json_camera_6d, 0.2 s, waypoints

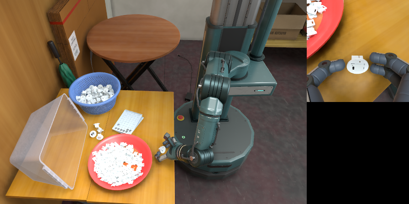R 33 195 960, -56 6 83, 62 -63 46, 33, tips 0 -24 108, 10 23 109, -10 23 109. Camera 826, -1 -71 -70
{"arm": {"position": [0.033, 0.195, 0.960], "rotation": [-0.547, -0.775, -0.317, 0.623, -0.629, 0.464], "gripper": 0.033, "thumb": [0.000, -0.024, 0.108], "index": [0.010, 0.023, 0.109], "middle": [-0.010, 0.023, 0.109]}}

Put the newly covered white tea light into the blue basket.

{"arm": {"position": [0.039, 0.185, 0.940], "rotation": [-0.525, -0.796, -0.301, 0.645, -0.603, 0.470], "gripper": 0.033, "thumb": [0.000, -0.024, 0.108], "index": [0.010, 0.023, 0.109], "middle": [-0.010, 0.023, 0.109]}}
